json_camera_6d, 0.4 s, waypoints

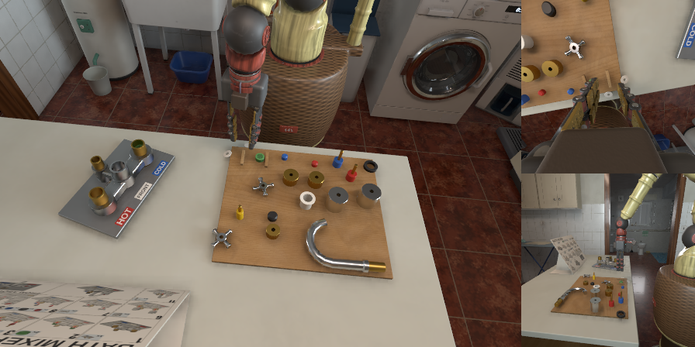R -43 -95 798, -6 59 80, -97 -23 10, 37. Camera 686, 5 -60 -80
{"arm": {"position": [-0.043, -0.095, 0.798], "rotation": [-0.239, 0.772, -0.589, -0.969, -0.227, 0.095], "gripper": 0.037}}

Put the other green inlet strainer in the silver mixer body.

{"arm": {"position": [0.002, -0.084, 0.820], "rotation": [-0.238, 0.774, -0.587, -0.970, -0.218, 0.106], "gripper": 0.037}}
